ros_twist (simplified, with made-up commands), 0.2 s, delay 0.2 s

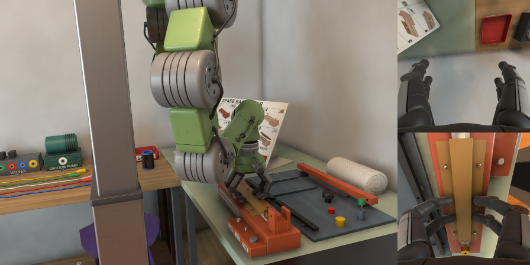R 258 12 52, 0 0 -100, -100 2 0, 34, tips 18 -25 130, 18 24 130, -18 25 130, -18 -25 130. L 184 770 329, 5 25 -97, -99 12 -2, 126, tips 18 74 147, 18 -74 147, -18 -74 147, -18 74 147. Base. Camera -116 -852 472, 25 94 -22, 96 -27 -6

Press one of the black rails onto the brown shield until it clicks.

right_twist: {linear: {x: 0.054, y: -0.047, z: 0.079}, angular: {x: 0.19, y: -0.25, z: 0.05}}
right_gripper: {position: 0.034}
right_thumb: {thumb_x: 0.000, thumb_y: 0.000, thumb_z: 0.000}
right_index: {index_x: 0.000, index_y: 0.000, index_z: 0.000}
right_middle: {middle_x: 0.000, middle_y: 0.000, middle_z: 0.000}
right_ring: {ring_x: 0.000, ring_y: 0.000, ring_z: 0.000}
left_twist: {linear: {x: 0.000, y: 0.000, z: 0.000}, angular: {x: 0.00, y: 0.00, z: 0.00}}
left_gripper: {position: 0.126}
left_thumb: {thumb_x: 0.000, thumb_y: 0.000, thumb_z: 0.000}
left_index: {index_x: 0.000, index_y: 0.000, index_z: 0.000}
left_middle: {middle_x: 0.000, middle_y: 0.000, middle_z: 0.000}
left_ring: {ring_x: 0.000, ring_y: 0.000, ring_z: 0.000}
cmd_vel: {linear: {x: 0.000, y: 0.000}, angular: {z: 0.00}}
